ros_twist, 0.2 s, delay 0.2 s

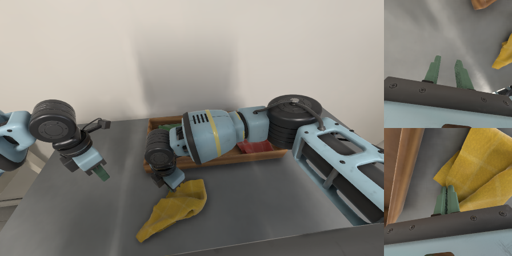R 385 36 15, -6 -4 -100, -76 -64 7, 2. L 416 239 102, -4 -4 -100, -71 -70 6, 30. Base. Head -7 45. Camera 166 -10 511, 71 -9 -70, -12 -99 0

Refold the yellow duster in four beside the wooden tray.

right_twist: {linear: {x: -0.012, y: -0.014, z: 0.060}, angular: {x: 0.04, y: -0.02, z: 0.18}}
right_gripper: {position: 0.003}
left_twist: {linear: {x: 0.000, y: -0.021, z: 0.001}, angular: {x: 0.00, y: 0.00, z: 0.00}}
left_gripper: {position: 0.034}
cmd_vel: {linear: {x: 0.000, y: 0.000}, angular: {z: 0.00}}
head: {pan: 0.00, tilt: 0.00}
